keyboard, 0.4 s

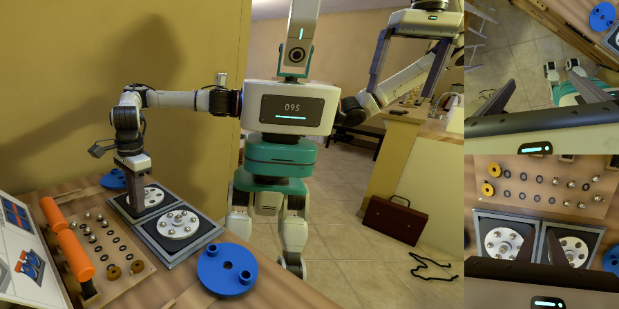R -255 394 542, 1 100 0, -74 1 67, 28. L 419 23 561, 0 100 0, -100 0 3, 128. Base. Camera 1272, 3 37 93, 100 -7 0

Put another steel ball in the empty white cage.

R> a69 f5 s16
